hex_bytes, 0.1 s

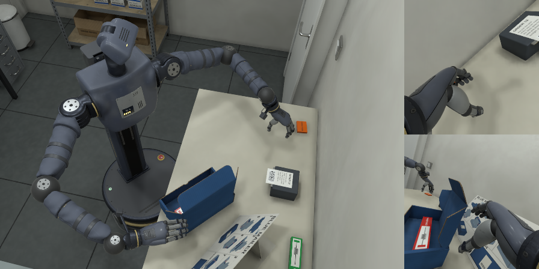R -95 1238 476, 55 75 36, 79 -61 5, 90, tips 15 -5 125, 21 99 126, 4 100 126, -12 100 121, -28 100 105. L 381 1354 995, -4 100 -4, -93 -2 37, 74, tips 15 -2 125, 21 -91 126, 4 -91 125, -12 -91 122, -27 -91 108. Base. Camera 1437, 1 81 59, 100 -1 0

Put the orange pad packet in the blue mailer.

8008008008008008001098008008008008008008008008008008008008008008007127448058057DA7783AE800800800800800800800800800800800800800800800800800800
